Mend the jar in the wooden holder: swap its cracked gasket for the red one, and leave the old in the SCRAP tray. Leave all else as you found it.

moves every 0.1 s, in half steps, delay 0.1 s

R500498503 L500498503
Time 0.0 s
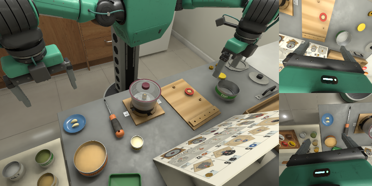C547 R442584319501600501581499558110e378540386 L583590362500600500582500558110e628546443

B499496499
B496487495
B491474490
B487461485
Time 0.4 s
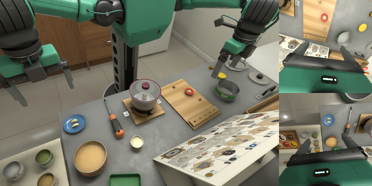C547 R439583318500600501582499558110e376540385 L579590360500600500582500557110e626546441

B484450482
B481443479
B480441478
B480442477
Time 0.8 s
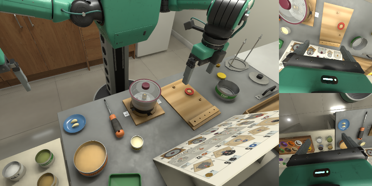C547 R406584315501600501585499553110e350540386 L549590349500600500585500552110e603546429

R505494507 B481444478
B483450481
B487460485
B491472489
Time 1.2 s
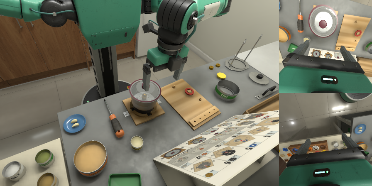C547 R376584315501600501588499548110e321540388 L520590340501600500588499548110e576546416

B495486494
hold
hold
hold
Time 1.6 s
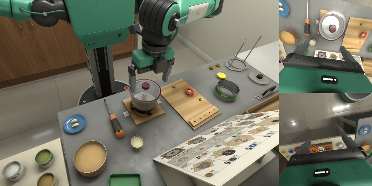C547 R366584315501600501589499546110e311540390 L510590338500600500589500546110e567546412

hold
hold
hold
hold
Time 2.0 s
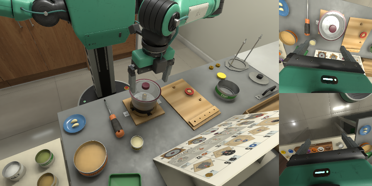C547 R365584315501600501589499546110e311540390 L510590338500600500589500546110e566546412

hold
hold
hold
L506500521486508498460
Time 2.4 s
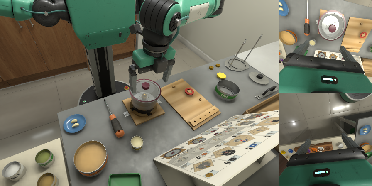C547 R365584315501600501589499546110e311540390 L510590338500600500589500546110e567546412

L512502539472518500460
L517500551466522500460
L516502550466520500460
L513502547464520499460
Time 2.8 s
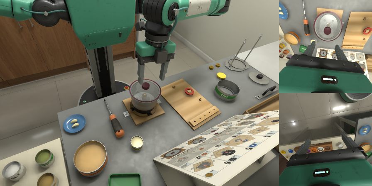C547 R366583315501600501589499546110e311540390 L513590345500598481594507534058e576547420

L511502546466520497473
L513500547467522499500
L513500547467522499500
L514500548466520500500
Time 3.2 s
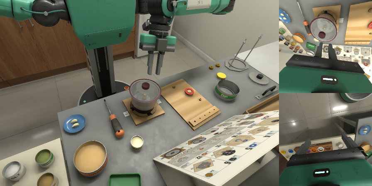C547 R365584315501600501589499546110e311540390 L515591354496590457598512517020e589550434

L513500547466520500500e546522578
L513500547467520499500e542528577
L511500546467522499500e538536579
L509506542467522499500
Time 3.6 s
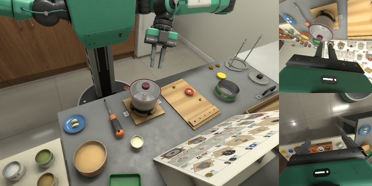C547 R365584315501600501589499546110e311540390 L517591364489577437599514499020e599556450

L509512539466520500500
L506522534466520500500
L507534529467520499500
L503552521466522497500
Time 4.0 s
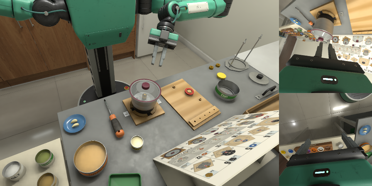C547 R365584315501600501589499546110e311540390 L519595371478560423597511480020e605566467

L500568513464522499500
L499580507466520500500
L497578503467518499500
L497550503479512498500
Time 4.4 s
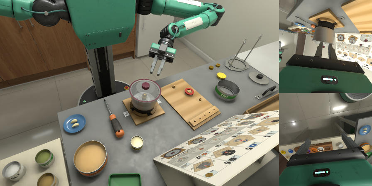C547 R365584315501600501589499546110e311540390 L519607374467542415594504466020e607583481

L500518503
hold
hold
hold
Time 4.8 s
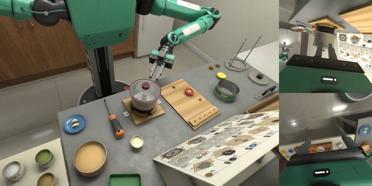C547 R365584315501600501589499546110e311540390 L518614374463534414592500460020e606590486

hold
L500498503
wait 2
L502498504
hold
L500498503
hold
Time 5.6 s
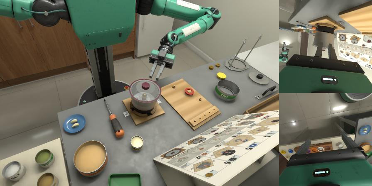C547 R365584315501600501589499546110e311540390 L518614374463534414592500461020e606589486

R499500502
R498502499497498500500
R497506497494496500500
R495508493492494501500
R494512492492492501500
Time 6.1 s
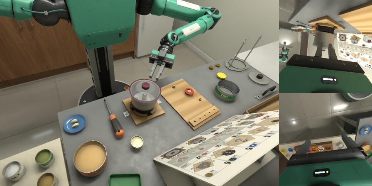C547 R365585314501600498588500548110e311541390 L518614374463534414592500461020e606589486

R493516489489490501500
R494518485486490501500
R494518482485488503500
R497520479483484501500e492522504
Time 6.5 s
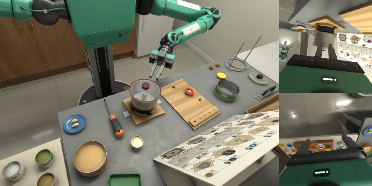C547 R364589310500599489584506554110e309545391 L518614374463534414592500461020e606589486

R501524477480480502500e489532504
R505524475479478503500e490538499
R508522472478476505500e493536496
R514522470476474506500e494536495
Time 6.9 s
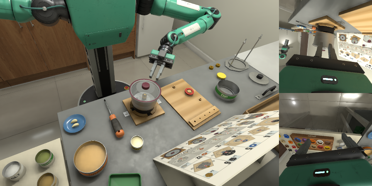C547 R364594305501597475575516564110e307550392 L518614374463534414592500461020e606589486

R521520468472472508500e495538493
R530516468469468508500e496542492
R538510467469464508500e499540489
R550506466468462510500e501540483 Le503494500
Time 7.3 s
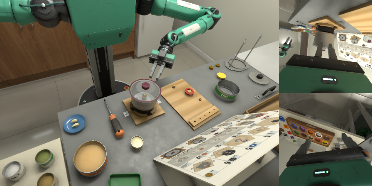C547 R368598298503591459561531573110e306558391 L518614374463534414592500461020e606590486

R560504466467460511500e504542477
R570498470464458512500e508538475
R579492475463456513500e510532472
R588490480463454516500e513530466
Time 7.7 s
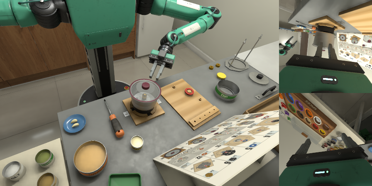C547 R382599290512577438531556576110e307566387 L518614374463534414592500461020e606589486

R599484484462452517500e518528463
R609482492459452518500e521526460
R614478502458452519500e525524455
R619472511458450519500e527512455 Le501498498
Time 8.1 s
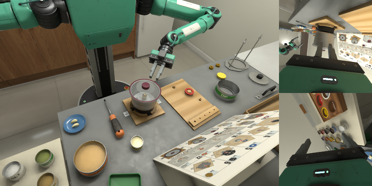C547 R404596287528560425497579562110e310572380 L518614374463534414592500461020e606589485

R622468519458450522500e530504455 Le501500498
R633460531451444524500e534498447
R643458544446440527500e539488447 Le500502500
R628462553450446526500e536480454 Le502502501
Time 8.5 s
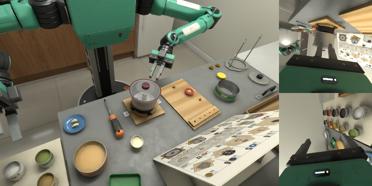C547 R425591290544544422471589534110e316574371 L518614374463534414592500461020e606589485

R610466559454452524500e535476461
R601468567454454524500e532470465
R593472573451454524500e531466469
R583478575454456524500e532468472
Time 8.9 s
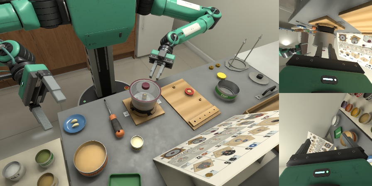C547 R452583303568526431448583480110e323568362 L518614374463534414592500461020e606589486

R573482577454458524500e528462476
R563486577455460522500e524458481
R552492575458462522500e523456485
R543498573461464522500e523458488
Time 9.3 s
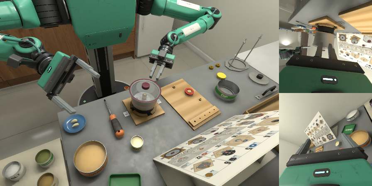C547 R467580319583518446448560440110e329560357 L519614374463534414592500461020e606589486

R534500568462466520500e519456493
R527504564465468520500e519458495
R519506558466472519500e515462497
R512510552470476517500e516462500
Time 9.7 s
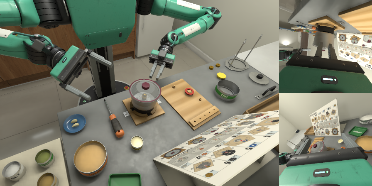C547 R474581333591519463458532415110e333551356 L519614374463534414592500461020e606589486

R508510546474478515500e512464502
R505510541477480515500e509470502
R501508533480484512500e509474502
R500508528484486510500e507476504
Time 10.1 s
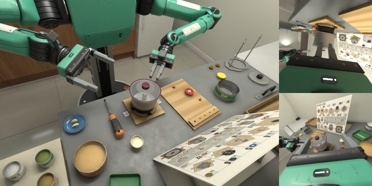C547 R476583342593523473470511405110e335544356 L519614374463534414592500461020e606589486

R499506523488490508500e506480502
R499504517491492505500e506486502
R498502512493494505500e504490501
Re503496500
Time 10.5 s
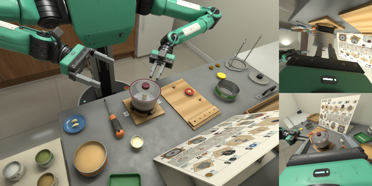C547 R476585346594525477476501403110e337540357 L519614374463534414592500461020e606589486

hold
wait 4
R499496504
hold
R497498503
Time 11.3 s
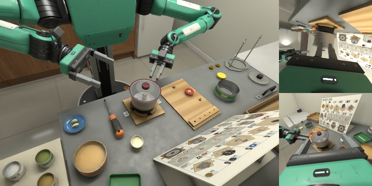C547 R476585346594526478477500403110e337539358 L519614374463534414592500461020e606589486

hold
R499498502
R509512505
R524544512498500499500
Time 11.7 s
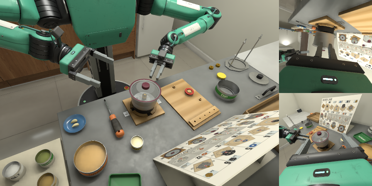C547 R476585346594526478477500403110e336539358 L519614374463534414592500461020e606589486

R538568517e547566441
R541578519e554580439
R541578519
R542576522
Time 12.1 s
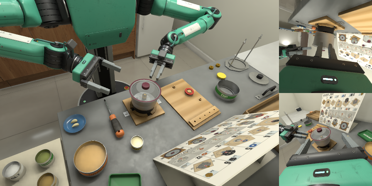C547 R483597349594526478477500403110e345550348 L519614374463534414592500461020e606589486

R542576522
R543576520
R544568516
R547548506
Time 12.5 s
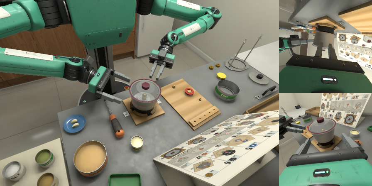C547 R492614353594526478477500403110e360563338 L519614374463534414592500461020e606589486

R548530499
R549520492
R546514492
R539508491
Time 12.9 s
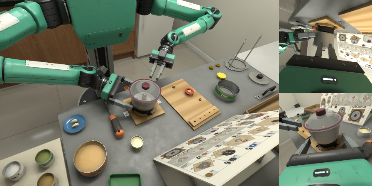C547 R503622352594526478477500403110e373569333 L519614374463534414592500461020e606589486

R532506493
R529508493e536504494
R524506497e532502496
R513502497e515500497
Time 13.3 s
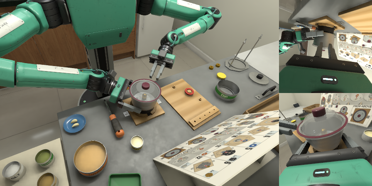C547 R510624350594526478477500403110e381570331 L519614374463534414592500461020e606589486

hold
hold
R497498503500500500460
R499500502500500500460
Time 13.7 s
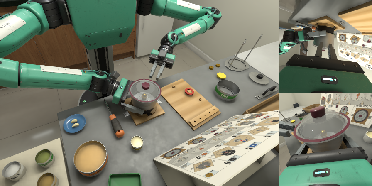C547 R512625350594526478477500403110e383570331 L519614374463534414592500461020e606589486

R499500502500500500460
R499498502500500500490
R499500502500500500490
R499502502500500500490
R499506502
hold
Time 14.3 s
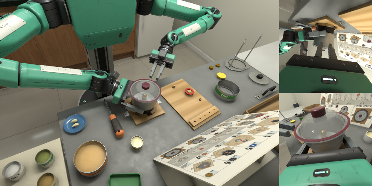C547 R512625350594526478477500403105e383570331 L519614374463534414592500461020e606589486

R499508502500500500500
hold
hold
L490496487
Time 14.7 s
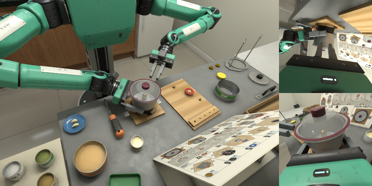C547 R512625350594524478477500403105e383571331 L519614374463534414592500461020e606589486

L482494472
L479494466
L485496472
L488496477
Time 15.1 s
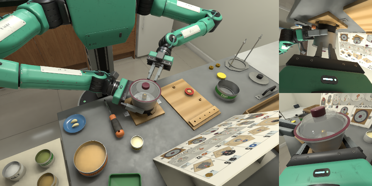C547 R512625350594524478477500403105e383572331 L516613369463534414592500460020e606590479

L490496481
L493494489
L497490497
L499488502
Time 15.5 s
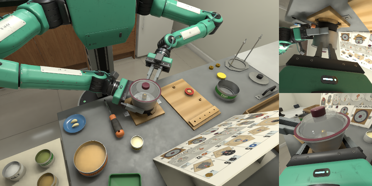C547 R512625350594524478477500403105e383572331 L514612365463534414592500461020e605591473

L498488499
L498486499
L499484502
L499484502
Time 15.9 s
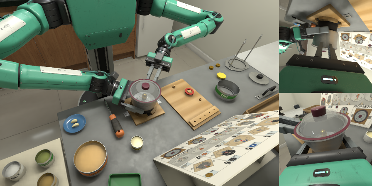C547 R512625350594524478477501403106e382572331 L514611365463535414592500461020e605590473

L499490502
L497494500e500490494
L497492500e501488496
L500492500
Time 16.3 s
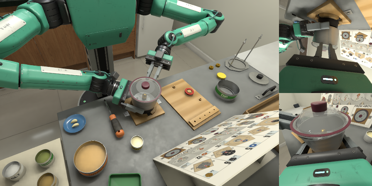C547 R512625350594525478477499403105e383572331 L514609365463534414592500461020e605588472

L500494500
hold
L499496502
hold
